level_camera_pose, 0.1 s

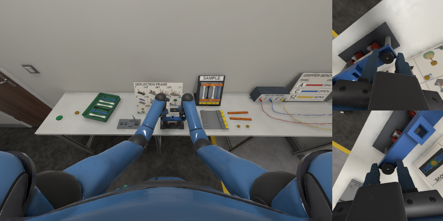R 137 765 488, 0 100 0, -72 0 69, 36. L -32 765 488, 1 100 0, -72 0 69, 36. Base. Head 0 54. Camera 896, 0 81 59, 100 0 0
R534691372500600500428500569036 L492691372501600500428500569036 B500500500 E500500

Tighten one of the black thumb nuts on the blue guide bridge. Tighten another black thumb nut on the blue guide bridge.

R534691372500600500422500562000 L492691372501600500421500562000
